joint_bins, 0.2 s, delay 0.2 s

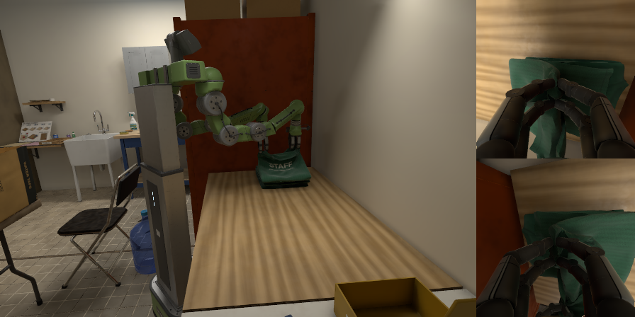R joints 11 23 54 40 139 141 -112, 639 -249 206, 16 20 -97, -60 -76 -26, 0, tips 18 -10 144, 18 6 143, -18 8 144, -18 -8 144. L joints -34 18 70 20 66 -139 -36, 485 -137 189, -12 -17 -98, 60 77 -21, 0, tips 19 9 145, 18 -7 144, -18 -6 143, -18 4 143. Torso joints 716. Base. Camera -583 -1180 533, 62 75 -25, 76 -65 -5

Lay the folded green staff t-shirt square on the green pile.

125 131 123 127 129 124 132 0 128 128 128 128 128 128 128 128 128 128 128 128 129 128 126 129 126 128 126 0 128 128 128 128 128 128 128 128 128 128 128 128 128 128 128 128
